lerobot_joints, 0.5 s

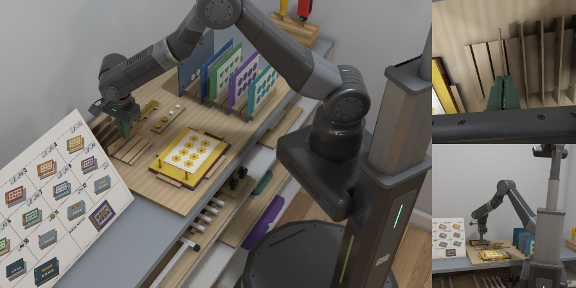R joints -62 56 67 1 57 -54, 397 508 870, -2 0 -100, 90 44 -1, 2. Torso joints 474. Base. Camera -764 841 1961, 63 -35 -69, -49 -87 -1
{"j1.pos": -62.2, "j2.pos": 56.3, "j3.pos": 66.6, "j4.pos": 1.1, "j5.pos": 57.2, "j6.pos": -54.2, "grip.pos": 2, "t1.pos": 473.6, "forward.pos": 0.0, "left.pos": 0.0, "turn_left.pos": 0.0}

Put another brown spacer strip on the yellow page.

{"j1.pos": -62.3, "j2.pos": 48.4, "j3.pos": 77.0, "j4.pos": 8.3, "j5.pos": 54.6, "j6.pos": -29.3, "grip.pos": 0, "t1.pos": 473.6, "forward.pos": 0.0, "left.pos": 0.1, "turn_left.pos": 0.0}
